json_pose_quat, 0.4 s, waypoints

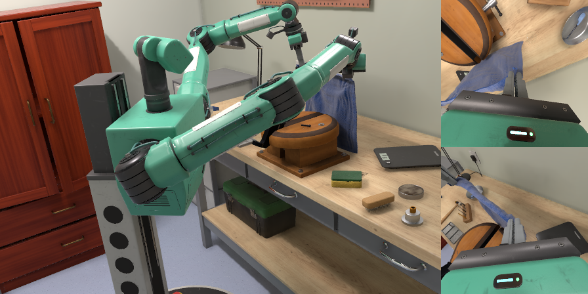R 621 365 1133, 10 80 -59, 99 -13 0, 3. L 452 588 1135, 19 6 -98, -1 100 6, 4. Camera 521 -1220 1536, -22 90 -38, 98 19 -11
{"right": {"position": [0.621, 0.365, 1.133], "rotation": [0.301, -0.669, -0.589, -0.340], "gripper": 0.003}, "left": {"position": [0.452, 0.588, 1.135], "rotation": [0.098, -0.002, 0.995, 0.028], "gripper": 0.004}}

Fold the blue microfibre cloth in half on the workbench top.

{"right": {"position": [0.618, 0.363, 1.148], "rotation": [0.297, -0.671, -0.587, -0.341]}, "left": {"position": [0.450, 0.587, 1.150], "rotation": [0.101, -0.002, 0.994, 0.031]}}
